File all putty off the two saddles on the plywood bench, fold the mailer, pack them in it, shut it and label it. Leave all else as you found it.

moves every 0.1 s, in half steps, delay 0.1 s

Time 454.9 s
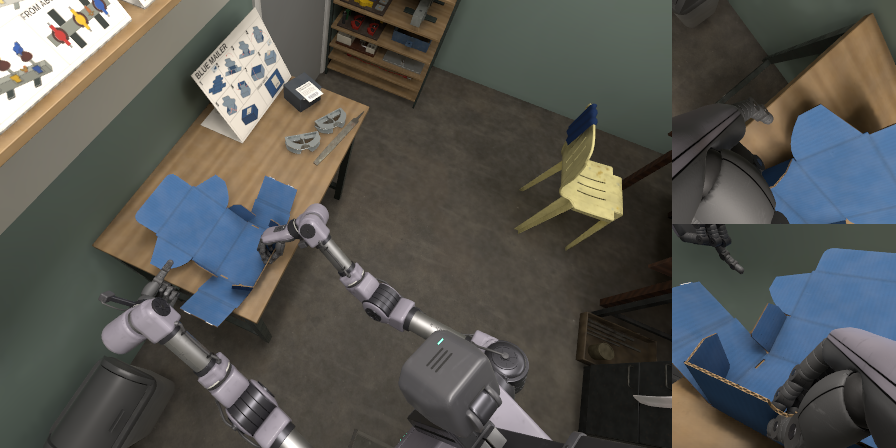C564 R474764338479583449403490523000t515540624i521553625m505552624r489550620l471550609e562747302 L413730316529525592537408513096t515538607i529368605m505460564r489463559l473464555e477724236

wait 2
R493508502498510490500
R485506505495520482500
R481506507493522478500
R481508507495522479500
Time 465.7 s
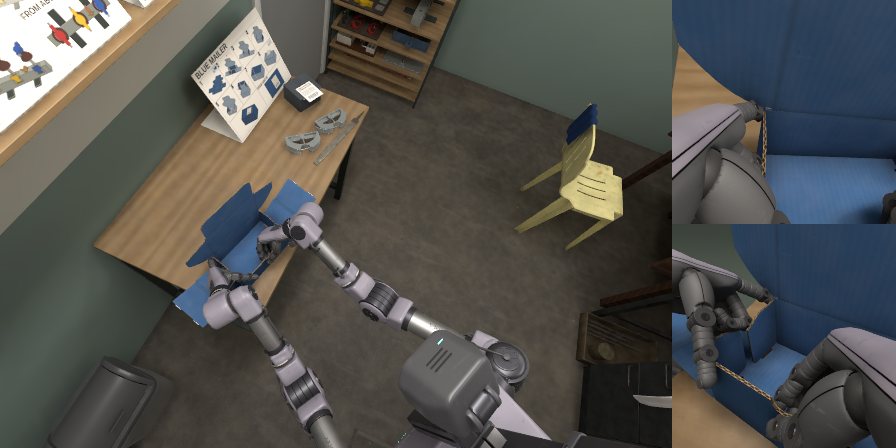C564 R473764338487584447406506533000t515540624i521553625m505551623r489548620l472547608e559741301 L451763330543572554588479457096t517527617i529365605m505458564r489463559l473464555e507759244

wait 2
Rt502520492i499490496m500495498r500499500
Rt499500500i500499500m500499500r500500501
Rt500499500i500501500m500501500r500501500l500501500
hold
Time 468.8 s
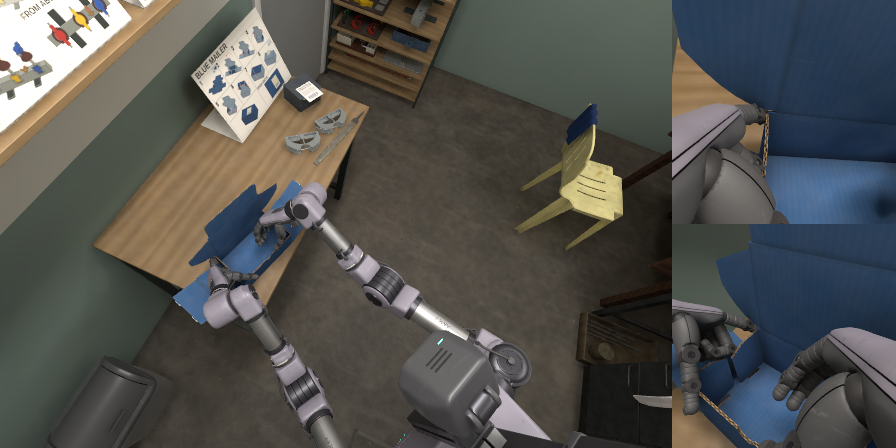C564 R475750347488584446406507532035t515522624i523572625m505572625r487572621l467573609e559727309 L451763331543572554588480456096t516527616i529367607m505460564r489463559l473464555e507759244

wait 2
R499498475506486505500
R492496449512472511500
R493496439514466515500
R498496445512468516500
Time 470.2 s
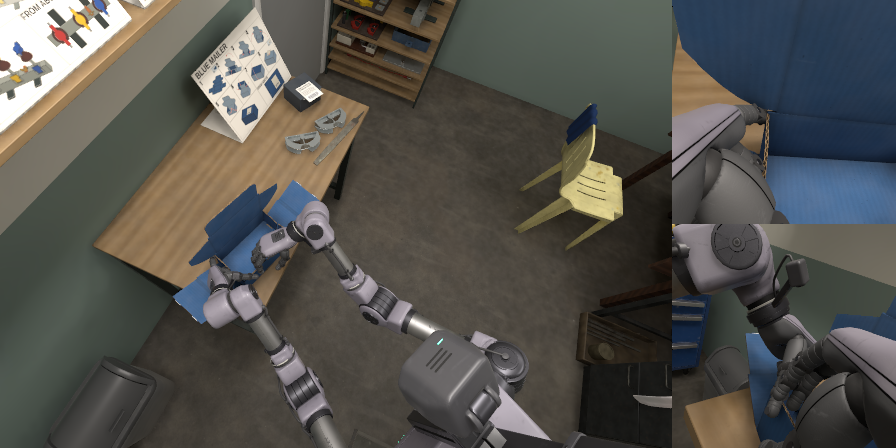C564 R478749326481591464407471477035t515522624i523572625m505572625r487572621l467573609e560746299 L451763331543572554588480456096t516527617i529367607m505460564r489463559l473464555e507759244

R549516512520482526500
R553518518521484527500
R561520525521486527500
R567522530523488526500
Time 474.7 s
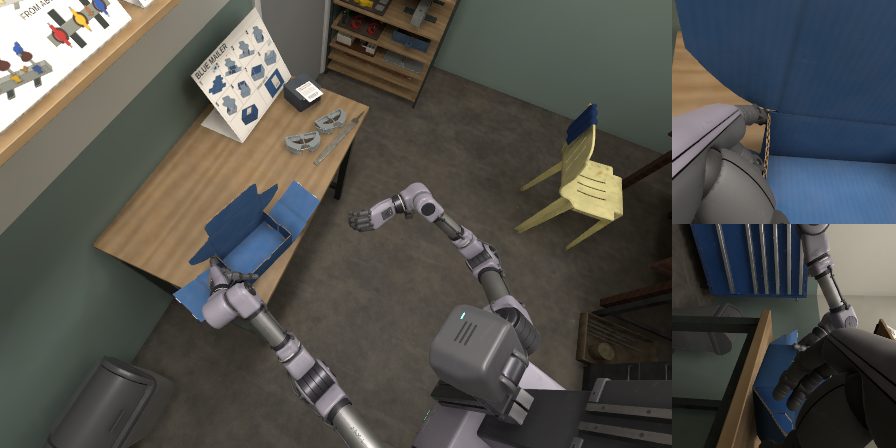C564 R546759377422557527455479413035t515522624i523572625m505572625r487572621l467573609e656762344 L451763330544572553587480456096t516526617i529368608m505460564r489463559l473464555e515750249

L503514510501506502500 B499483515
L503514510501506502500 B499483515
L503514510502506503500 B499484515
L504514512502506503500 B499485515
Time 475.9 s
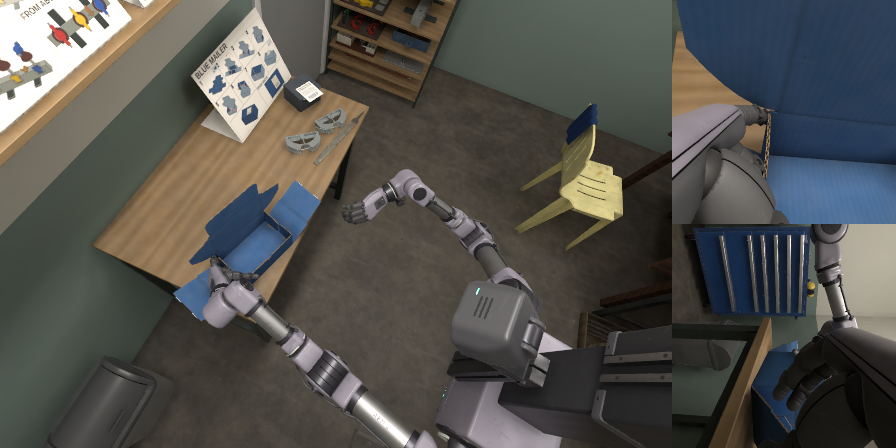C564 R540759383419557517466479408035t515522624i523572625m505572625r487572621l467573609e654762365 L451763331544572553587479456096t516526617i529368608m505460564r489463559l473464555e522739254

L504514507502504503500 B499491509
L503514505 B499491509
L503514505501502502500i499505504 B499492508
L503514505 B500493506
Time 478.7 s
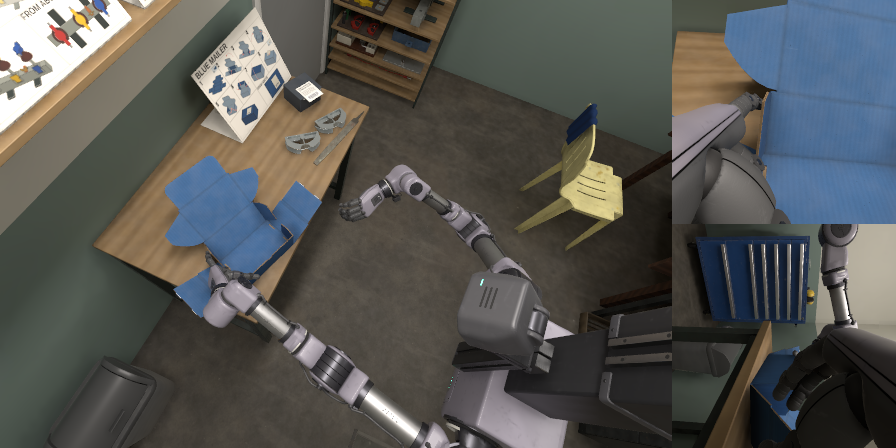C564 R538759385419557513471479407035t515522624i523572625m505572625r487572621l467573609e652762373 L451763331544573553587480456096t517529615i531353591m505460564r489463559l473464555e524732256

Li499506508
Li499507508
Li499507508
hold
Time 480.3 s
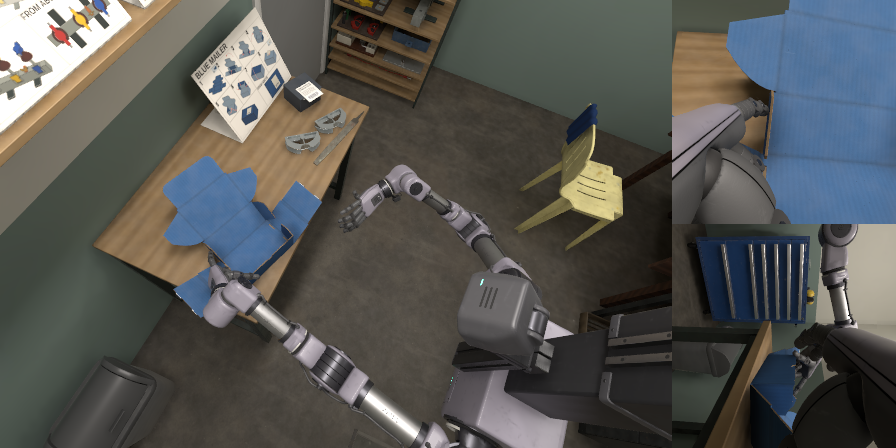C564 R538759385419557513471479407096t515463608i529632605m505633606r481632602l456623585e652762373 L451763331544573553587480456096t517529615i530359599m505460564r489463559l473464555e524732256

Rt500499499m500499501r500499502l500501500
Rm500495507r501495507l501495506
Rm500493507r501491508l501496505 Li500499500
Rm500488507r502485509l501496505 Li500499499
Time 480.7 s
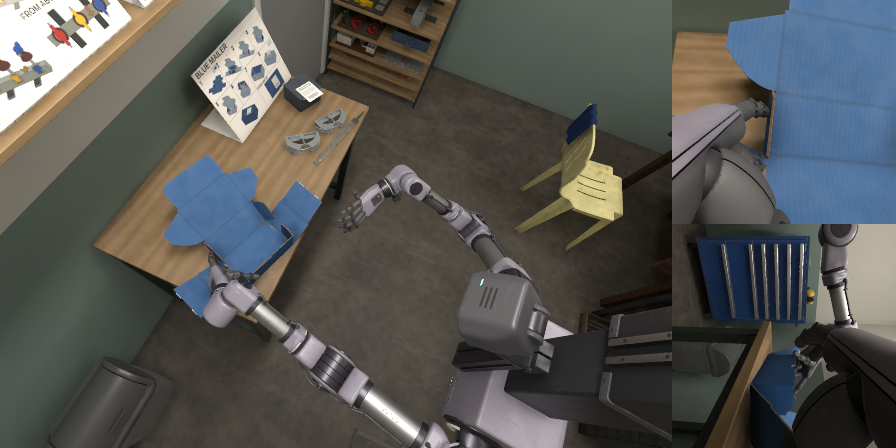C564 R538759385419557513471479407096t515463607i529633605m505631609r481630606l456622586e652762373 L451763331544573553587480456096t517529615i530360600m505459564r489463559l473464555e524732256

Rm500489507r502484508l503489510 Li500499499
Rm500486506r502484507l503489510
Rm500483504r502484505l503488509
Rm500483503r502483504l503487508 Lm500501500
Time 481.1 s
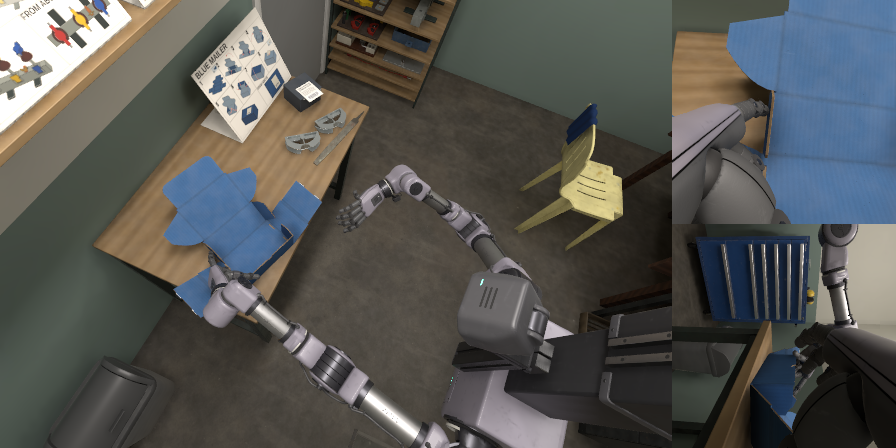C564 R538759385419557513471479407096t515463607i529633605m505615618r483610616l458610596e652762373 L451763331544573553587480456096t517529615i530359599m505459564r489463559l473464555e524732256

Rm500483502r502483503l503487507
Rm500484501r502483501l503486506
Rm500484499r501483500l503486505 Lm500501499
Rm500484498r501484499l503486504 Lm500500499
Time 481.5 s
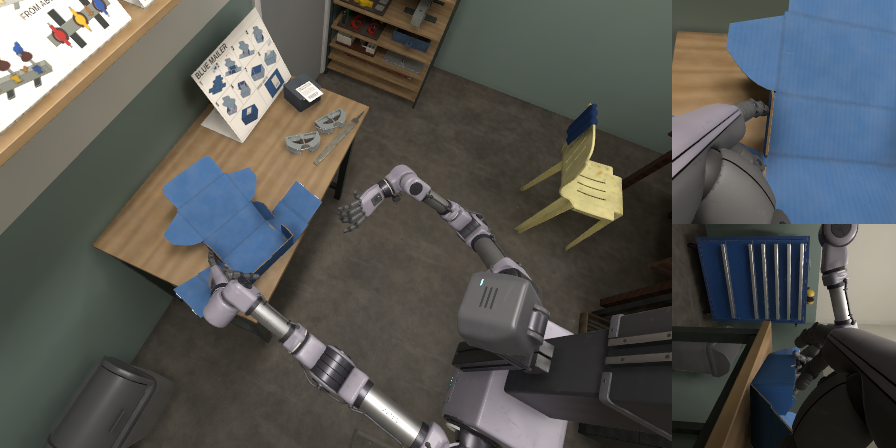C564 R538759385419557513471479407096t515463607i529633605m505593620r485588619l462594605e652762373 L451763331544573553587480456096t517529615i530358599m505460564r489463559l473464555e524732256

Rm500484497r501484497l503486502
Rm500485496r501484496l503486501 Lm500498500
R496494500490504499500m500486495r501485495l503486500 Lm500499500
R488486500477510495500m500486494r501486494l503486499 Lm500500501
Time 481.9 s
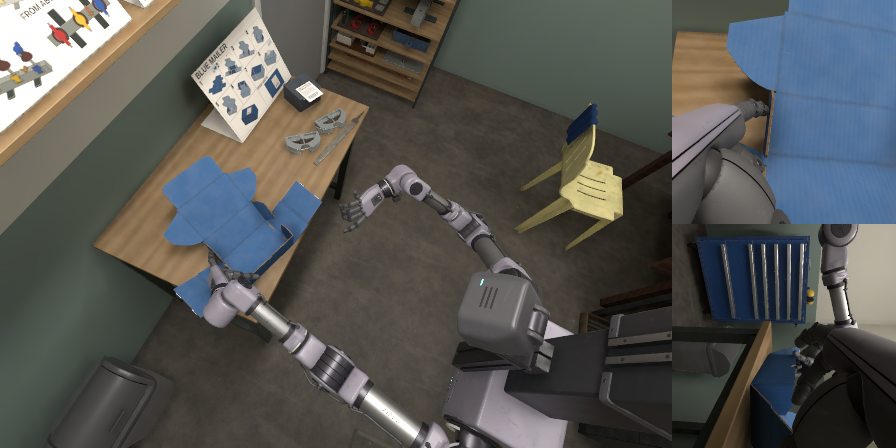C564 R538759385419557513470478407096t515463607i529633605m505572616r487567616l466575608e652762373 L451763331544573553587480456096t517529615i530358599m505459563r489463559l473464555e524732256

R482482501468514492500m500487493r501486493l503486498
R481482503467516493500m500488492r501487492l503486497
R481482506467518493500m500489492r501488492l503487496
R479482507467516490500m500490491r501489491l503487495
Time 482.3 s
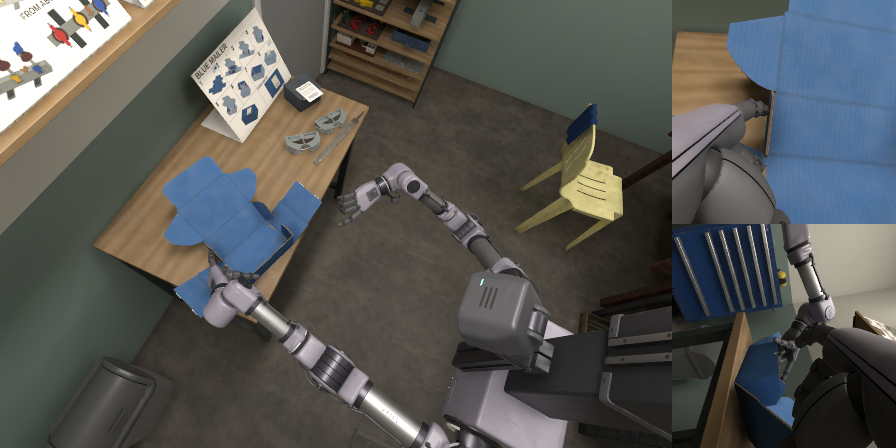C564 R534756385423564507459459418096t515463607i529633605m505556607r489549607l470557605e647763372 L451763331544573553587480456096t517529615i530358599m505460564r489463559l473464555e524732256

R479482507467516490500m500491491r501490490l502488494
R479482512467516490500m500491490r501491490l502488493
R478484514469516489500m500492490r501492489l502489492
R476484515468516488500m500493489r500493489l502490492
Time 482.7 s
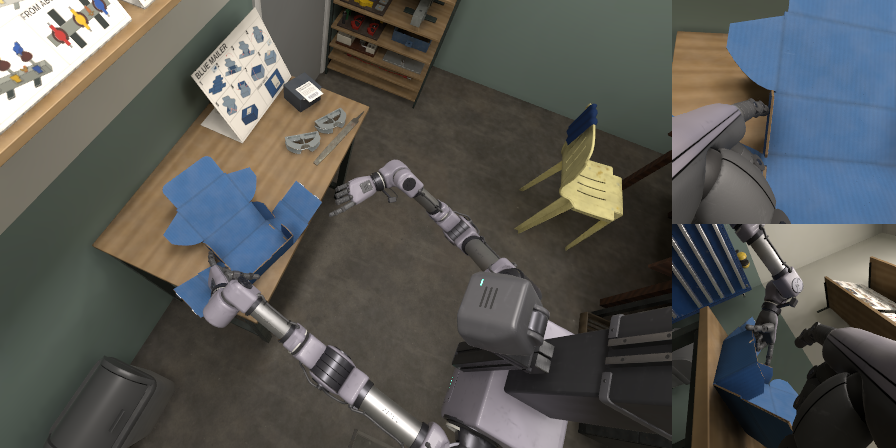C564 R529752387429570499447445436096t515463607i529633605m505544595r490537594l473541598e641765371 L451763331544573553587480456096t517529615i530358599m505460564r489463559l473464555e524732256

R475486513468518488500m500494489r500494489l502491491
R475486513468518488500m500495489r500495488l502492490
R475486516468516488500m500496489r500496488l501492490
R475490516470516487500m500497489r500497489l501494491
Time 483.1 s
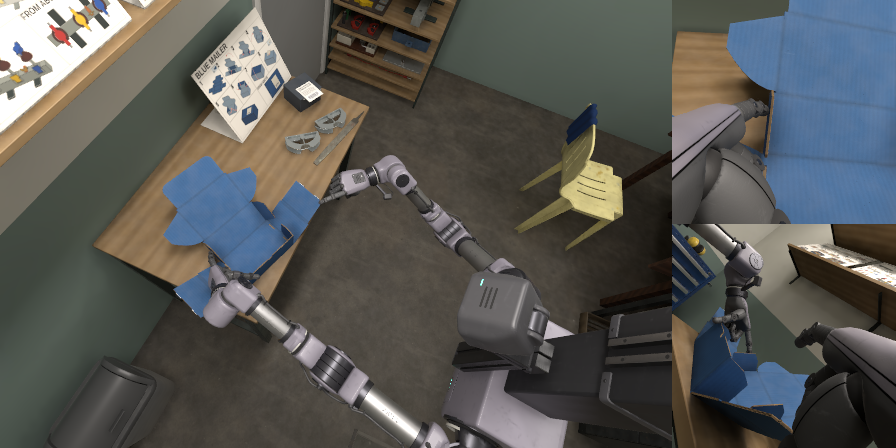C564 R524749389435575489434437459096t515463607i529633605m505536580r490529579l475529585e632765370 L451763331544573553587480456096t517529615i530358599m505460564r489463559l473464555e524732256

R474490514470518487500m500499491r500500492l501497493 Lm500500499
R474490514472518486500m500501494r500501494l500499495
R474490514472518486500m500503496r500502496l500500496
R473492513470518487500m500503496r500503496l500500496 Lm500500501
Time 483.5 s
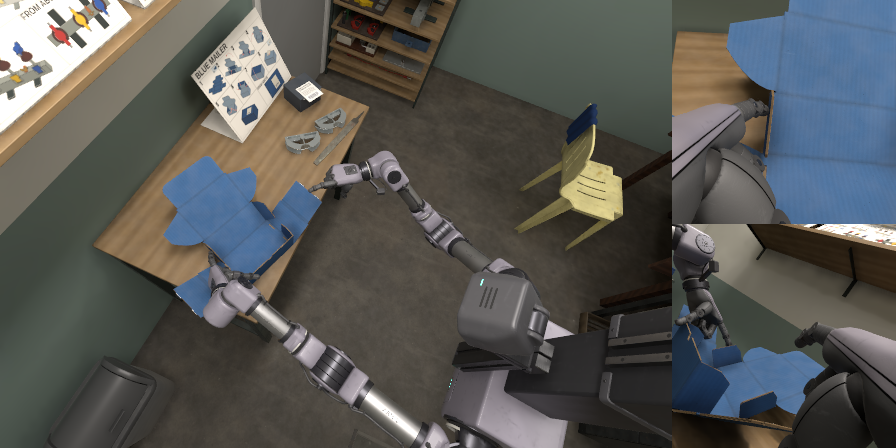C564 R518747392441578479423438483096t515463607i529633605m505535569r490528568l476525577e623764368 L451763331544573553587480456096t517529615i530358599m505460563r489463559l473464555e524732256

R472492511469518485500m500503496r500503496l500501496 Lm500500501
R472492511471518484500m500503497r500503496l500501496
R474494510472518486500r500503497l500501496
R474494507472518486500r500503497l500501496
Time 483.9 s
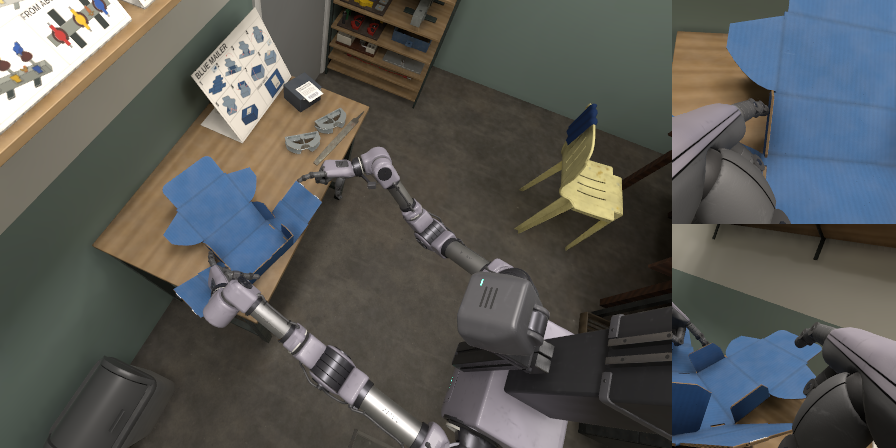C564 R512745394447578468416446508096t515463607i529633605m505539565r489532563l476526571e613762366 L451763331544573553587480456096t517529615i530358599m505460564r489463559l473464555e524732256

R473494505471518484500r500504497l500501496
R471494505472518486500r500504497l500501496
R470496503472518486500l500502496 Lm500500499
R471496502472518486500l500502496
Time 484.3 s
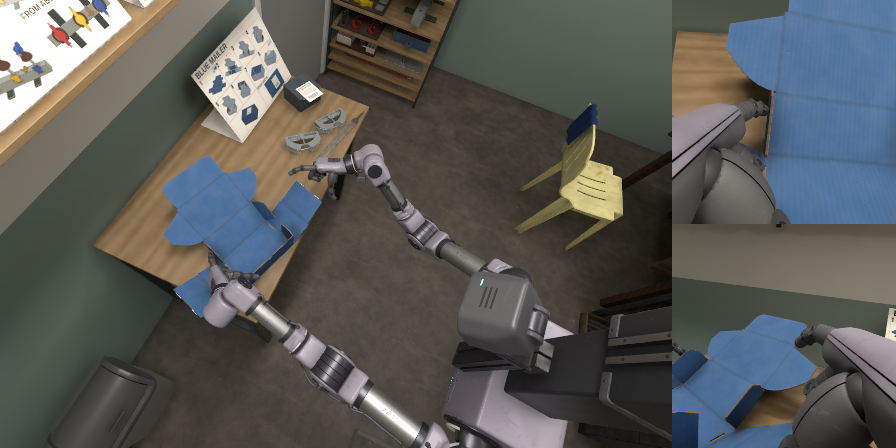C564 R505744395450575457413460531096t515463607i529633605m505540564r489537559l475527566e605759363 L451763331544573553587480456096t517529615i530358599m505460564r489463559l473464555e524732256

R473496501472518486500l500502497
R474496498473520483500l499502497
R473496497473520485500l499502497
R470496496472520486500l499502497 Lm500500501
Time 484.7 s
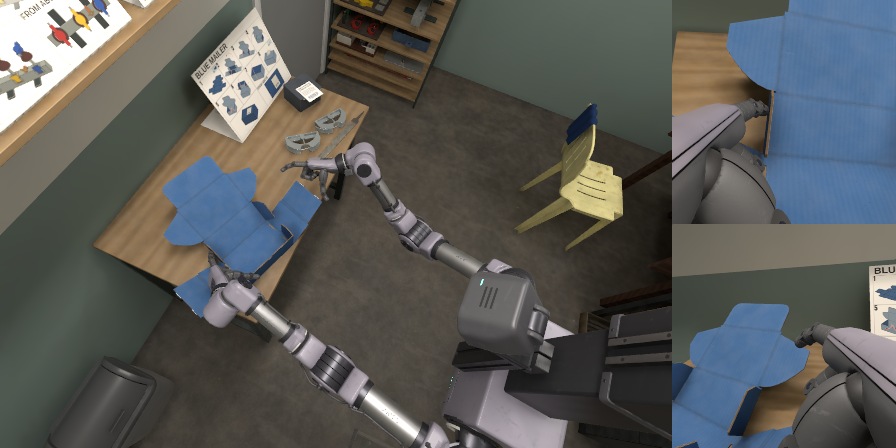C564 R499742395452570448416479550096t515463607i529633605m505540564r489538559l475530561e597755360 L451763331544573553587480456096t517529615i530358599m505460563r489463559l473464555e524732256

R480500497478516489500l499502497
R492500498l499503497
R500500500l499503497
Rl499503497
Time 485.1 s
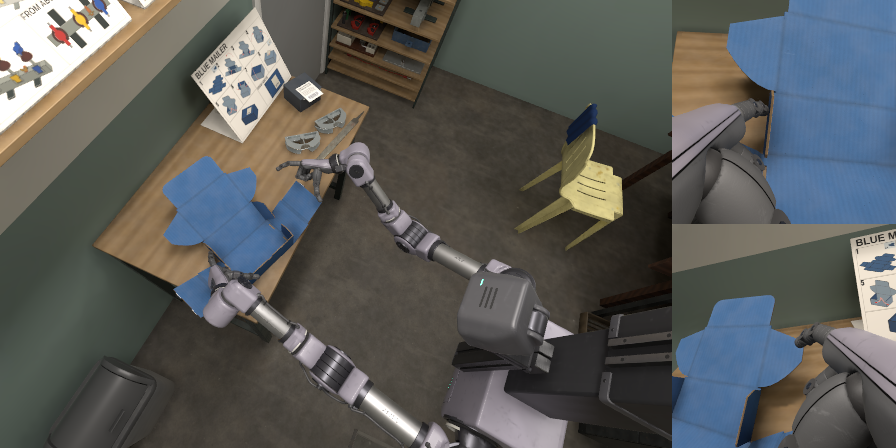C564 R496742394451566443420491559096t515463607i529633605m505540564r489538559l474533557e592752358 L451763331544573553587480456096t517529615i530358599m505460564r489463559l473464555e524732256

Lm500500499
R493500499494504497500 Li500501500
R482500496481514490500
R474498494473520488500
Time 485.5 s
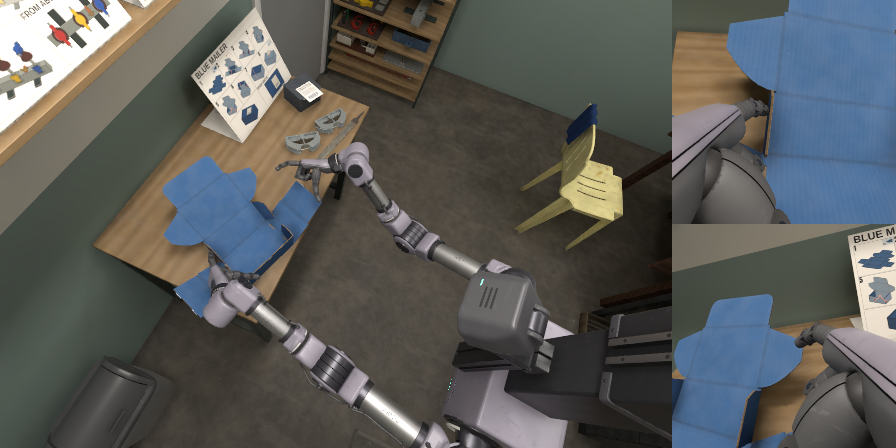C564 R494742394451565442421495561096t515463607i529633605m505540564r489538559l473536555e591752358 L451763331544573553587480456096t517529615i530359599m505460563r489463559l473464555e524732256

R472500490472522486500 Li500500501
R472500490472522486500
R472500490473522488500 Lm500500501
R472500490474522489500
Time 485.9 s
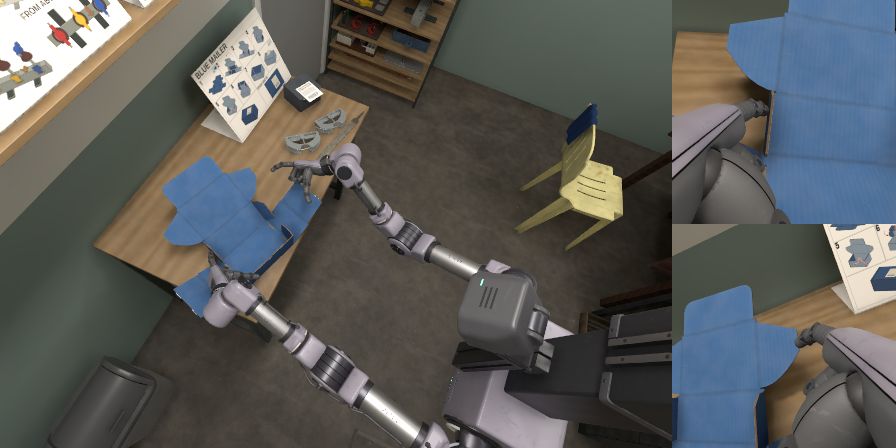C564 R488741392447557437433518572096t515463607i529633605m505540564r489538559l473536555e585748354 L451763331544573553587480456096t517529615i530359599m505460563r489463559l473464555e524732256

R473502492474524489500 Li500501500
R472502490471524489500 Li500500499
R474504489474524489500 Li500499498
R473506488475524491500 Li500500499
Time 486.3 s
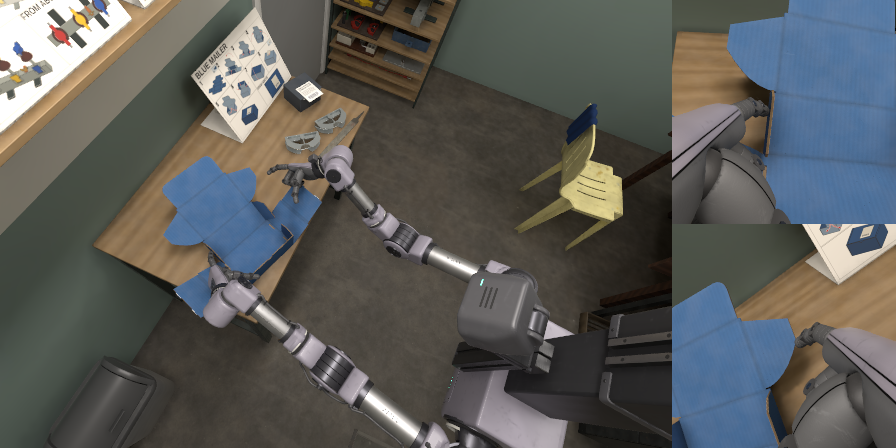C564 R481741389440548436449539576096t515463607i529633605m505540564r489538559l473536555e580743351 L451763331544573553587480456096t517529615i530359599m505460564r489463559l473464555e524732256

R473506488473524492500
R475508488473526492500 Li500500501m500500499
R476508490473526492500
R475510488472526495500
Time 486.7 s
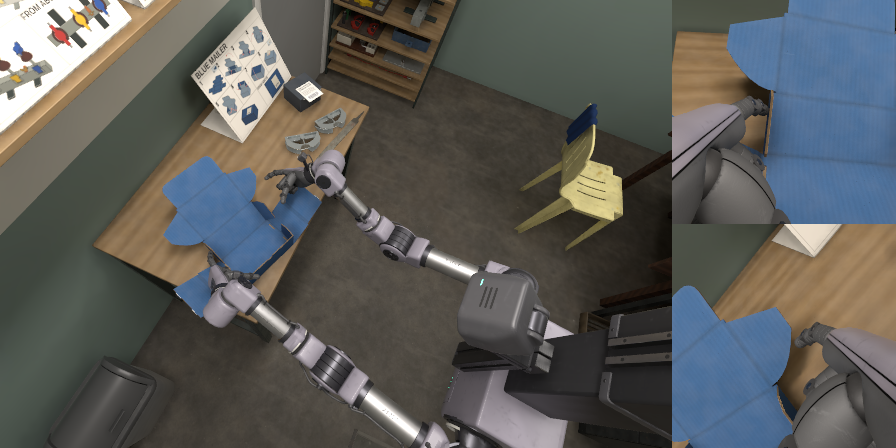C564 R475743387431539439466558575096t515463607i529633605m505540564r489538559l473536555e576741347 L451763331544573553587480456096t517529615i530358598m505460564r489463559l473464555e524732256

R474510489472526495500
R476514490475524496500 Li500501501m500500501
R476514490473526497500
R477516492471526497500
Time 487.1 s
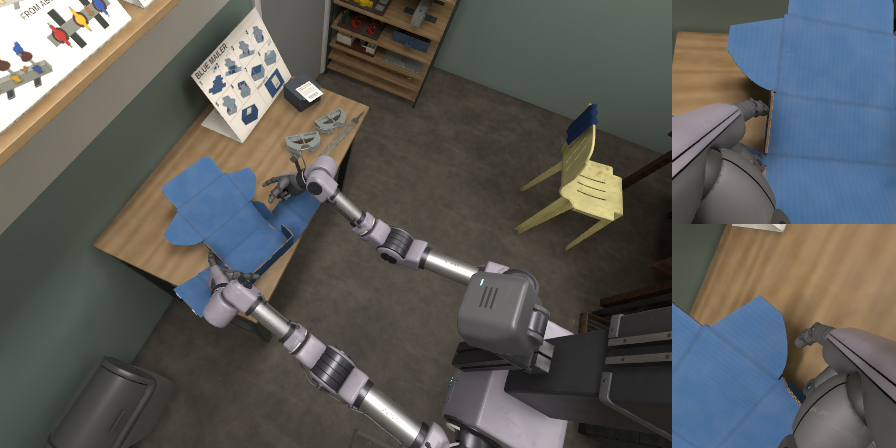C564 R469745385421529446482574565096t515463607i529633605m505540564r489538559l473536555e573738344 L451763331544573553587480456096t517529615i530358599m505460564r489463559l473464555e524732256

R479516491472526499500 Li500501501
R480518488481518499500
R481518481493508499500
R478516476 Lm500500499
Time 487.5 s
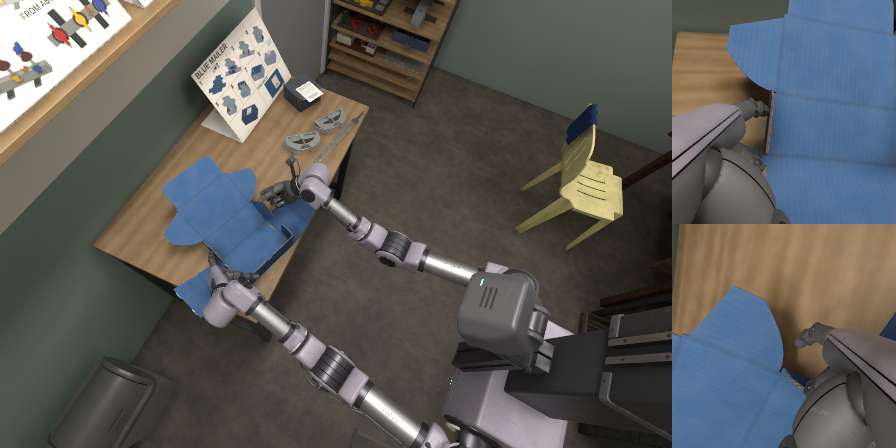C564 R464748383413521455492584554096t515463607i529633605m505540564r489538559l473536555e571737341 L451763331543573553587480456096t517529615i530359599m505460564r489463559l473464555e524732256

R478518473 Li500501500
R479518475
R479518475 Li500500499
R480516477 Li500499499
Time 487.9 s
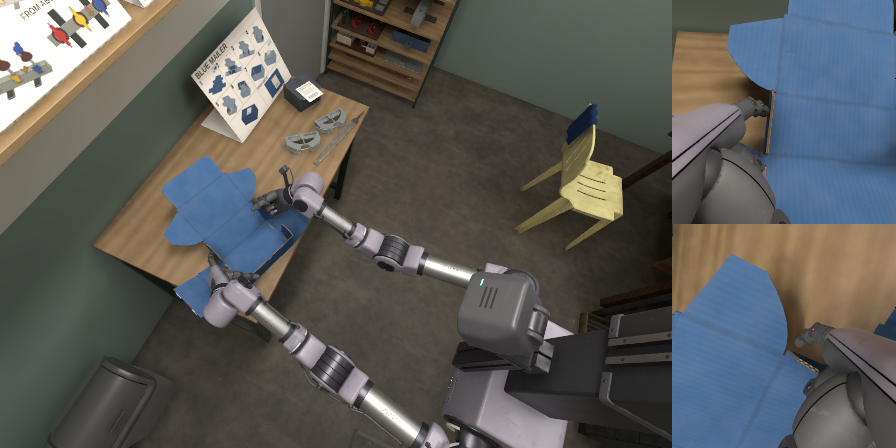C564 R459752377413521455493584554096t515463607i529633605m505540564r489538559l473536555e569737337 L451763331544573553587480456096t517529615i530360599m505460563r489463559l473464555e524732256

R479516475 Li500499500m500500501
R482512480m500501499
Li500501502
hold
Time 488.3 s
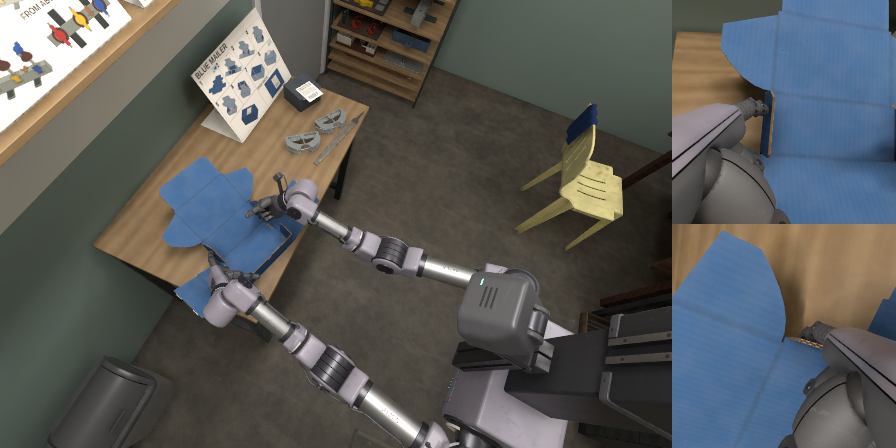C564 R455754373413521456493584554096t515463607i529635602m505540564r489538559l473536555e567734334 L451763331544573553587480456096t517529615i530358598m505460564r489463559l473464555e524732256

hold
Rm500499500
Rm500499501
R505502493502492499500m500499501
R513498486506482499500 Li500500499
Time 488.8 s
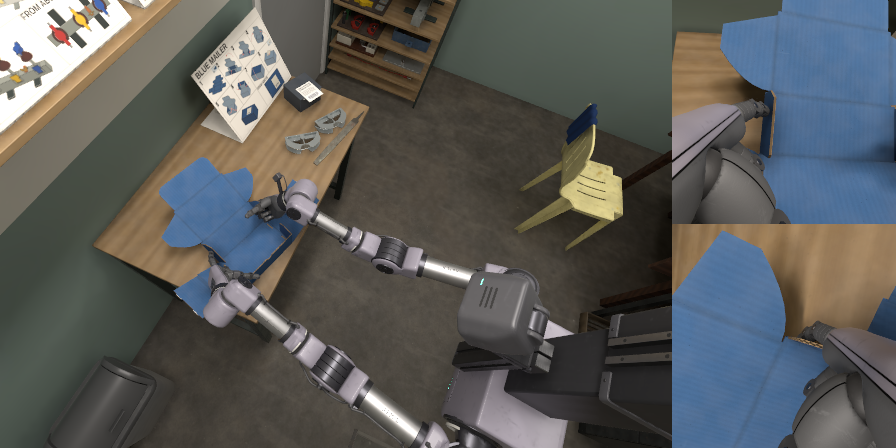C564 R455754373413522456493583555096t515463607i529635602m505540564r489538559l473536555e567734334 L451763331543573553588480456096t517529615i530359599m505460564r489463559l473464555e524732256

R518496483510476497500
R520496482511474496500m500501500 Li500499497m500500499
R520496482513474495500 Lm500501499
R521496484512474493500 Li500499499
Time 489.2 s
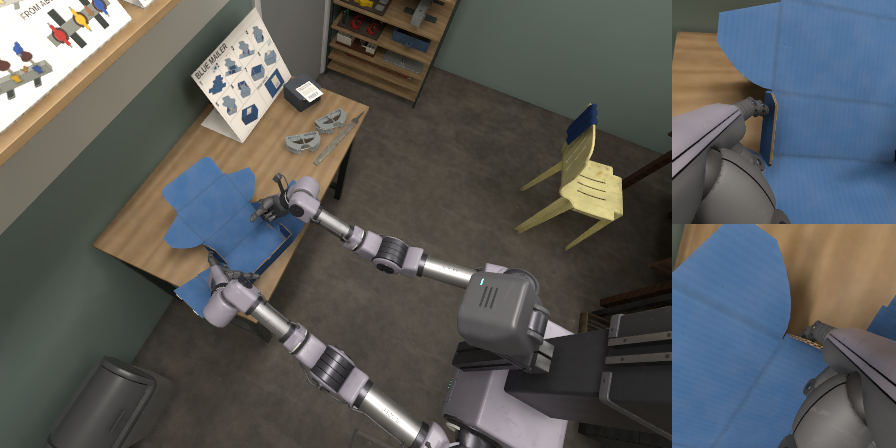C564 R458754370421527445486579560096t515463607i529636602m505540564r489538559l473536555e568736335 L451763331544573553587480456096t517529615i530359598m505460564r489463559l473464555e524732256

R519498485512474493500 Li500501503
R518498483512474493500 Li499505506
R520498482513474495500 Li499505506
R521500484513474495500 Li499504505m500499501
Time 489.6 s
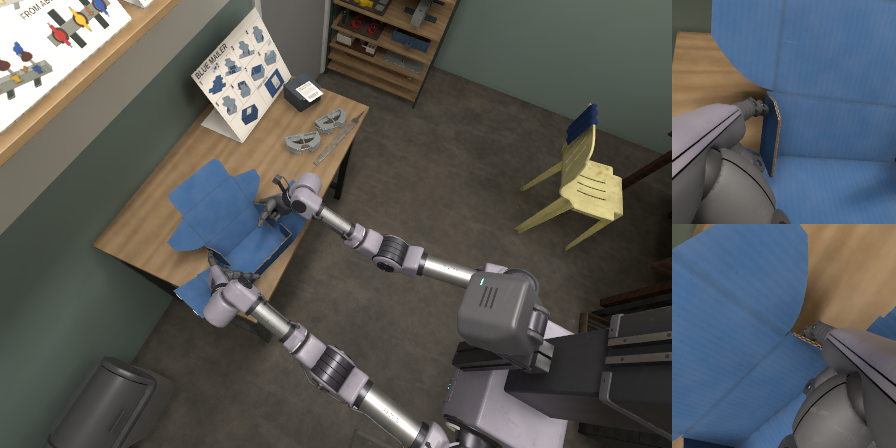C564 R463754367434538435478573565096t515463607i530637601m505540564r489538559l473536555e568735336 L451763331543573553588480456096t516529615i530359599m505460563r489463559l473464555e524732256

R519504485516474496500
R517504486515474499500
R518506488516474500500
R518508488516474500500i499494505
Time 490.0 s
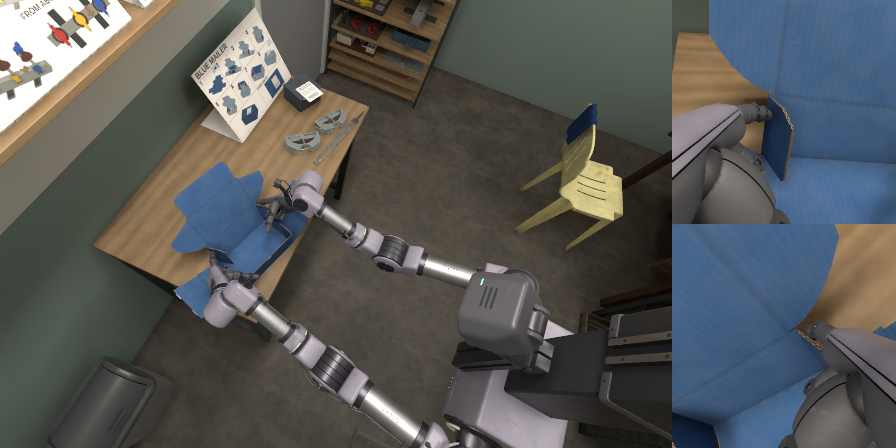C564 R468754365447548430468566568096t515463607i530638600m505540564r489538559l473536555e568735336 L451763331543573553588480456096t516529615i530363604m505460564r489463559l473464555e524732256

R517508489516474500500
R517508489516474500500
R517508489519474501500
R518510488519474501500
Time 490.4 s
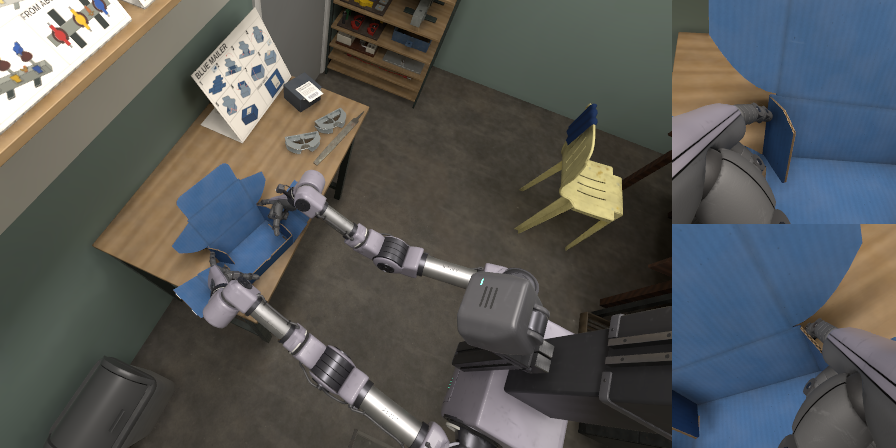C564 R472756364459557429456556570096t515463607i530640598m505540564r489538559l473536555e569738336 L451763331543573553588480456096t516530615i529364605m505459564r489463559l473464555e524732256

R518510488517474502500 Li501495494
R517510489517474502500
R511516487518480508500 Li501495494
R506520485518488515500 Li501496493m500501499
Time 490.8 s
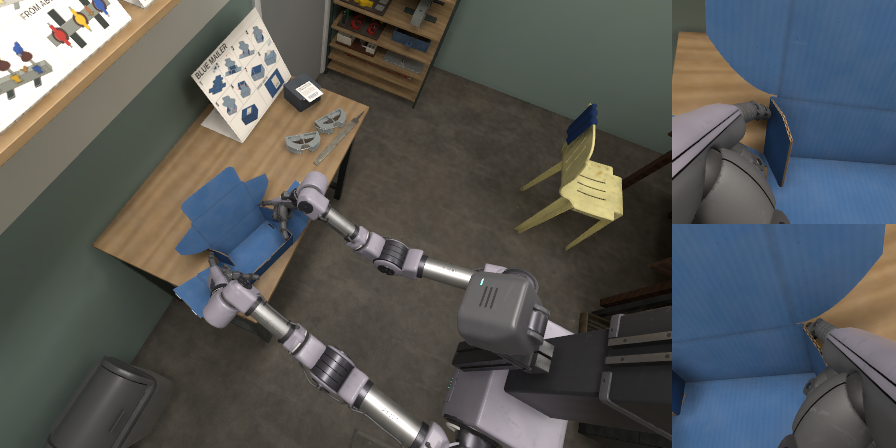C564 R476758364470567432445545570096t515463607i530640598m505540564r489538559l473536555e570741335 L451763331543573553588480456096t516530615i530361601m505459564r489463559l473464555e524732256

R505524484518494520500 Li501496493
R504524486519496522500 Li500498496
R504518491514496517500
hold
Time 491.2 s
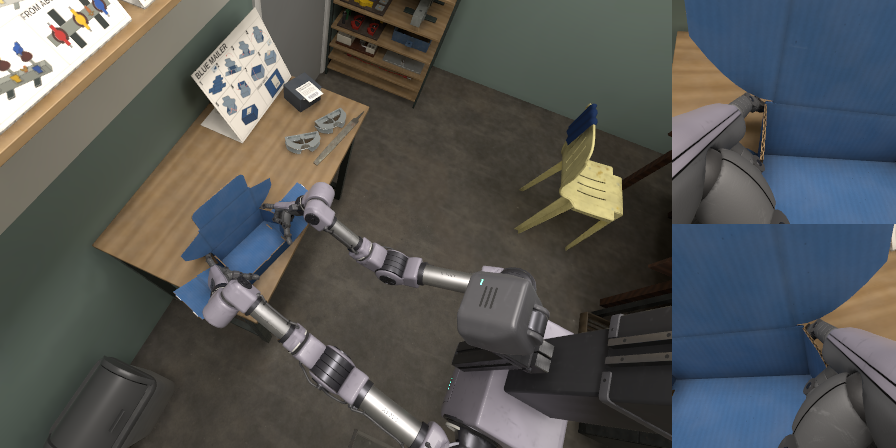C564 R477763363462572442438527573096t515463607i530638599m505540564r489538559l473536555e574753330 L451763331544573553587480456096t515530615i530356593m505460563r489463559l473464555e524732256

Rm500500499 Li499504506m500499501
Rm500499500 Li499504507m500499502
Li499504507m500498503
Li499504505
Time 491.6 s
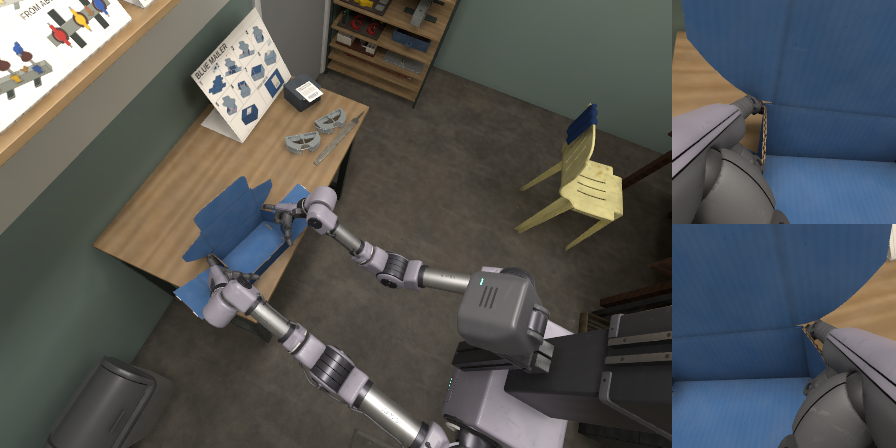C564 R477763363460572443437523574096t515463607i530637600m505540563r489538559l473536555e575755329 L451763331544573553587480456096t515530615i530358598m505460564r489463559l473464555e524732256

Li499505506m500499501
Rm500500501 Li499505506m500500499
Rm500501501 Lm500502497
Lm500502498
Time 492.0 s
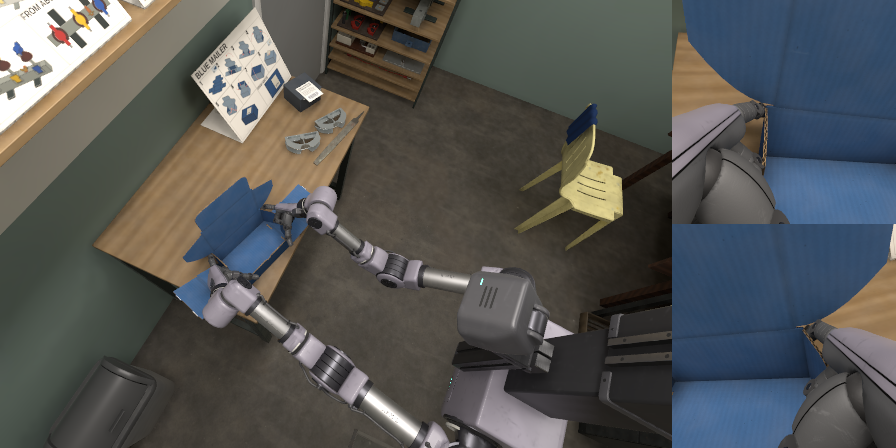C564 R477764363460572443437523574096t516463607i530636601m505540564r489538559l473536555e575755329 L451763331543573553588480456096t515530615i530359600m505458566r489463559l473464555e524732256

Rm500501501 Lm500501499
Lt499496502
hold
Rm500500501
Rm500499501
hold
Rm500498500
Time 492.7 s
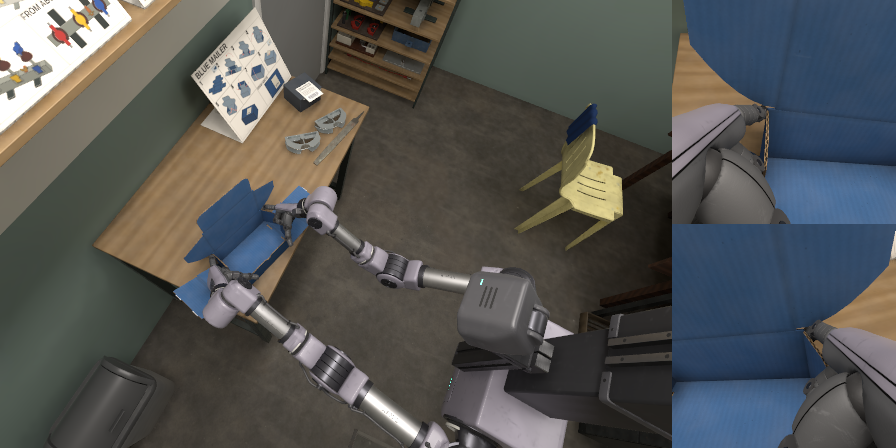C564 R477764363460572443437523574096t516463607i529636602m505540564r489538559l473536555e575755329 L451763331543573554588480457096t516530614i530360602m505460563r489463559l473464555e524733256

Rm500499499
hold
Rm500500499 L505506502
Rm500501499 L505502502
Rm500502500 L509502504
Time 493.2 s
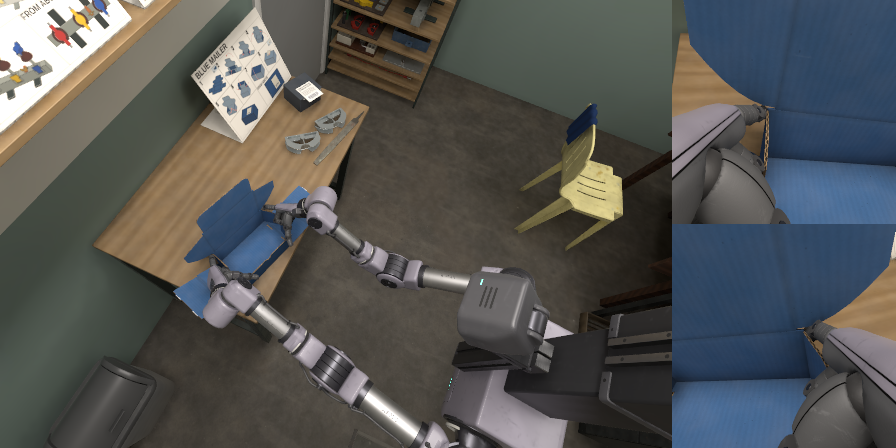C564 R477764363460572443437523574096t516463607i529635602m505539563r489538559l473536555e575756329 L451763331543573554588480457096t516529615i530360602m505460563r489463559l473464555e524732256

Rm500502501 L512502509500504500500
Rm500502502 L515502515500506500500
Rm500500502 L517502518500508500500
Rm500499502 L518502520
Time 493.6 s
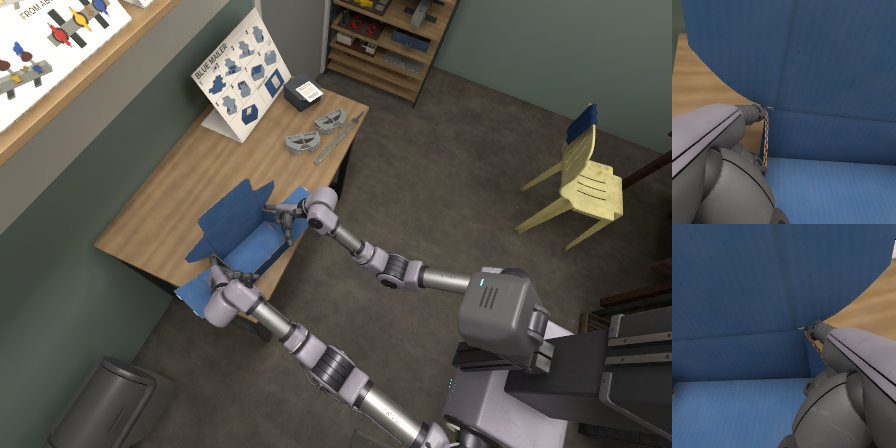C564 R478764363460572443437523574096t516462607i529636601m505542563r489538559l473536555e575756329 L452762331543573553588480456096t515529615i530360601m505460563r489463559l473464555e524732256

Rm500497502 L520504521502508499500t501498501
R496504489m500496501 L519506519i498506506
L518508515i498507508
Rm500498499 L516510512
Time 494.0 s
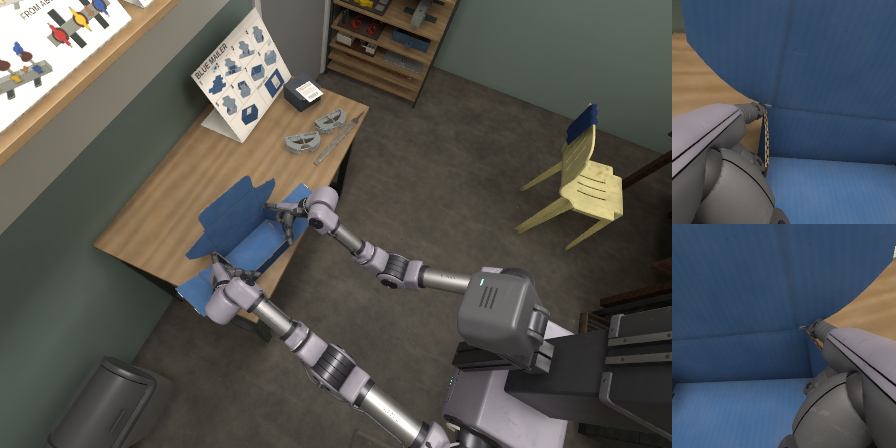C564 R478763364459572444438523575096t516462607i530638599m505539565r489538559l473536555e575756329 L453762333544572553587480456096t515529615i530358598m505460563r489463559l473464555e525732257

Rm500501498 L516514512
Rm500504497
Rm500504498
Rm500504500 L517512511
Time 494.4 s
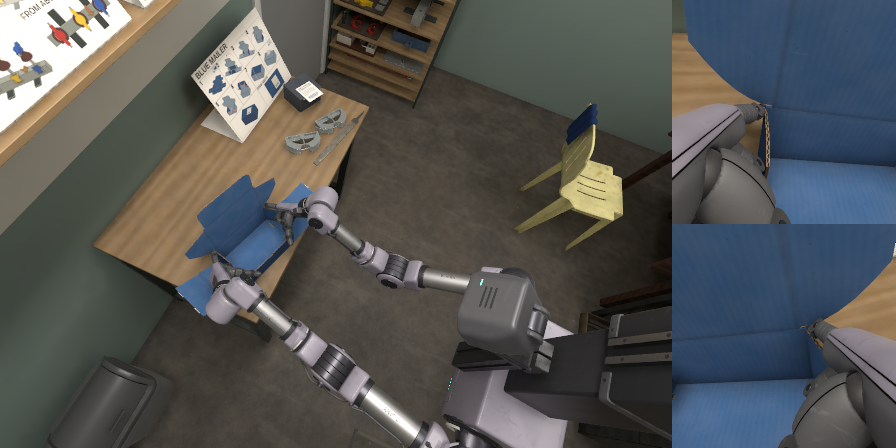C564 R478764364458572444439523575096t516462607i530638599m505539563r489538559l473536555e575756329 L452763333543572554588480456096t516530614i530358599m505460563r489463559l473464555e525732257

Rm500500501
Lt499498501i499506506
Rm500497502 Lt499496503i498513512
Rm500497502
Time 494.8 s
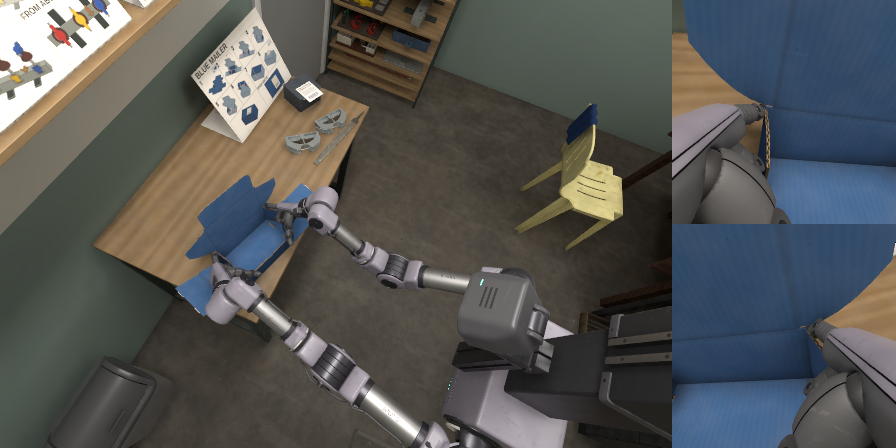C564 R478764364458572444439524576096t516462607i530638599m505541563r489538559l473536555e575756329 L452763333543572554588480456096t516531614i530358599m505460563r489463559l473464555e525732257

hold
Rm500501500
hold
Rm500502499
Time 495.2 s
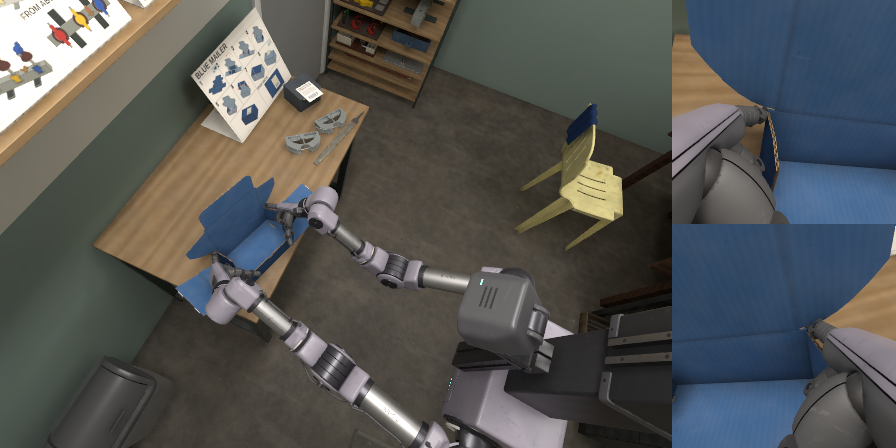C564 R478764364458571444439524576096t516462607i530637600m505540564r489538559l473536555e575756329 L452763333543573554588481456096t516529615i530361602m505460563r489463559l473464555e525732257

hold
hold
Ri500496504m500499501
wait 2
R499502485m500499501
R500502484m500498501 L523512513
